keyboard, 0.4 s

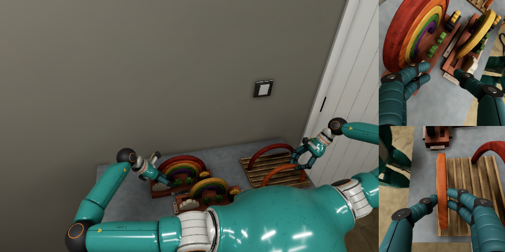R 458 891 830, -57 81 -14, -22 2 98, 11, tips 0 -13 145, 12 15 146, -12 15 147. L -103 902 755, 55 81 21, 63 -23 -75, 40, tips 0 29 146, 12 -28 147, -12 -28 147. Base. Camera 1016, 0 63 78, 100 1 0

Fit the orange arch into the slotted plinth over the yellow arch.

R> a6 r35 w1 x11
